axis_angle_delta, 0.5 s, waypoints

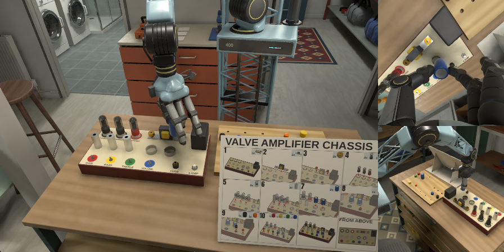R 727 -139 190, 2 5 -100, 58 81 5, 28, tips 0 -27 175, 30 99 175, 0 24 177, -30 95 176. Base. Camera 1363 160 708, -74 -29 -61, -33 94 -5

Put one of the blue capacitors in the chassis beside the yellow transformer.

position: 1.2 -2.5 -5.8; rotation: -0.54 -0.84 -0.02 0.4; gripper: 1.3; thumb: 0.0 1.8 -0.6; index: 0.0 0.0 0.0; middle: 0.0 -2.7 -1.1; ring: 0.0 0.0 0.0
base: 0.0 0.0 0.0
